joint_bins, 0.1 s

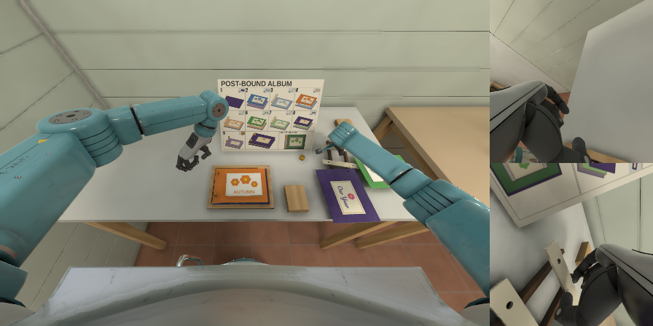R joints 47 36 -52 70 8 -68 33, 586 -417 887, -7 -52 -85, 99 -13 0, 10, tips 18 28 107, 18 63 108, 7 44 66. L joints 79 17 -91 71 86 -115 -169, 449 169 961, 1 -3 -100, 70 -71 3, 29, tips 17 -17 107, 16 -77 108, 6 -44 74. Torso joints 388. Base. Head 0 54. Camera 116 0 1434, 58 0 -81, 0 -100 0

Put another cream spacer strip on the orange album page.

127 132 121 145 130 127 127 0 128 128 128 128 128 128 128 129 128 128 128 128 128 128 128 128 77 128 128 128 128 128 128 128 128 128 128 128 128 128 128 128
